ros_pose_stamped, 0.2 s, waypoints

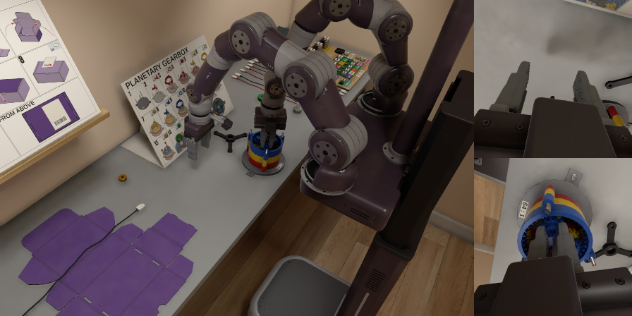R 321 2 100, -1 0 -100, 84 54 -1, 16. L 484 144 80, 1 0 -100, 6 -100 0, 61. Base. Camera -106 932 948, 37 -64 -67, -83 -55 7
right_pose: {position: {x: 0.3206, y: 0.0018, z: 0.0997}, orientation: {x: -0.480, y: -0.877, z: 0.004, w: 0.004}}
right_gripper: {position: 0.0159}
left_pose: {position: {x: 0.4839, y: 0.1437, z: 0.0798}, orientation: {x: 1.000, y: 0.029, z: 0.005, w: 0.001}}
left_gripper: {position: 0.0605}
base: {forward: 0.0000, left: 0.0000, turn_left: 0.000}

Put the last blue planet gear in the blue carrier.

right_pose: {position: {x: 0.3217, y: 0.0001, z: 0.0937}, orientation: {x: -0.499, y: -0.867, z: 0.000, w: 0.003}}
right_gripper: {position: 0.0258}
left_pose: {position: {x: 0.4835, y: 0.1428, z: 0.0798}, orientation: {x: 1.000, y: 0.029, z: 0.005, w: 0.002}}
base: {forward: -0.0001, left: -0.0006, turn_left: 0.000}
